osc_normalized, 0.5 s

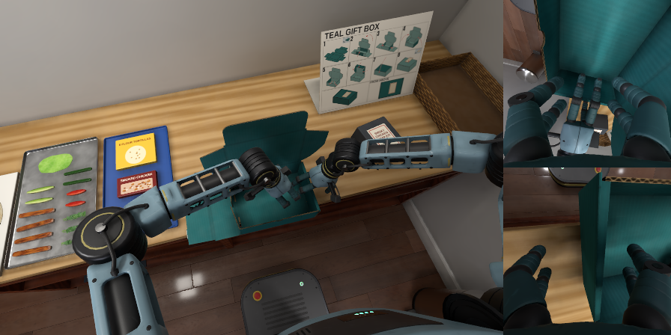R 442 -136 915, 1 25 -97, 2 97 25, 108, tips 18 -63 130, 19 61 131, -19 62 131, -19 -62 131. L 435 -39 992, 0 -40 -92, 97 23 -10, 63, tips 19 41 131, 19 -39 132, -19 -38 131, -19 39 131. Base. Camera 215 104 1681, 41 -8 -91, -23 -97 -2

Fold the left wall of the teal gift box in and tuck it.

[0.001, 0.046, 0.266, -0.142, 0.001, 0.001, -0.94, 0.000, 0.000, 0.000, 0.000, 0.000, 0.000, 0.000, 0.000, 0.000, 0.000, 0.000, 0.000, -0.048, 0.397, 0.047, -0.042, 0.212, 0.510, -0.22, 0.000, 0.000, 0.000, 0.000, 0.000, 0.000, 0.000, 0.000, 0.000, 0.000, 0.000, 0.000, 0.000, 0.000, 0.000]
